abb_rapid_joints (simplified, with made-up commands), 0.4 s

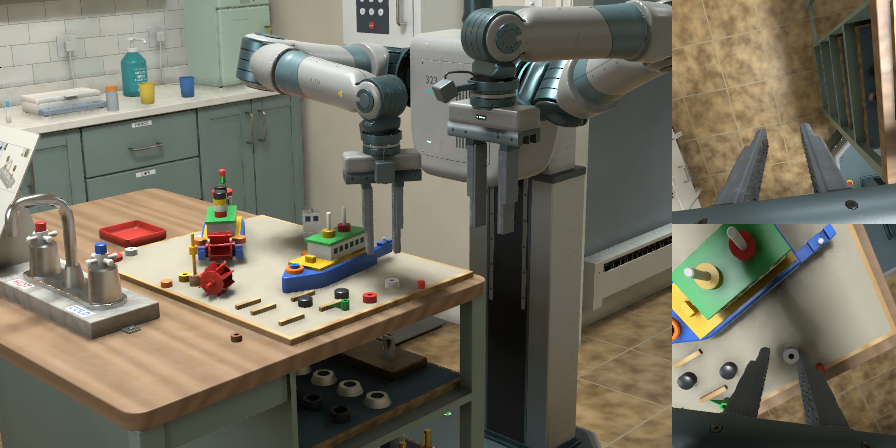R joints 101 -6 -96 85 101 -84 38, 517 177 84, -1 -1 -100, -80 61 0, 35. L joints 128 56 -124 80 -70 92 17, 624 500 211, 0 0 -100, -4 -100 0, 40. Torso joints 627. Base. Camera 1737 1392 611, -65 -71 -27, -73 68 -3
T_ROB_R: MoveAbsJ [100.7,-6.4,-96.4,85.5,101.4,-83.6,37.8], v10, fine, tool0;
T_ROB_R: g_MoveTo 34.8;
T_ROB_L: MoveAbsJ [127.7,55.6,-123.9,80.5,-70.1,91.8,16.7], v10, fine, tool0;
T_ROB_L: g_MoveTo 39.8;
Set_torso [627.3];
Set_base [0.0,0.0,0.0];

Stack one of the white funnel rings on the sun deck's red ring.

T_ROB_R: MoveAbsJ [98.8,-8.7,-98.5,84.0,99.6,-81.1,38.6], v100, fine, tool0;
Set_base [-0.1,0.0,0.0];
